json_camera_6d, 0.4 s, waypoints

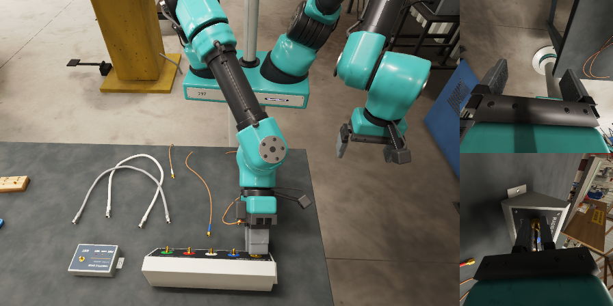R 55 193 591, -2 99 -12, 20 -11 -97, 15. L 305 -5 654, 1 67 74, -99 -10 10, 94. Camera 633, -1 -67 -74
{"right": {"position": [0.055, 0.193, 0.591], "rotation": [0.979, 0.046, 0.198, 0.202, -0.111, -0.973], "gripper": 0.015}, "left": {"position": [0.305, -0.005, 0.654], "rotation": [-0.142, 0.733, -0.666, -0.990, -0.098, 0.104], "gripper": 0.094}}

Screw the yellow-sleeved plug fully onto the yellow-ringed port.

{"right": {"position": [0.054, 0.193, 0.590], "rotation": [0.981, 0.048, 0.186, 0.190, -0.111, -0.975], "gripper": 0.000}, "left": {"position": [0.305, -0.005, 0.654], "rotation": [-0.142, 0.733, -0.666, -0.990, -0.098, 0.104], "gripper": 0.094}}
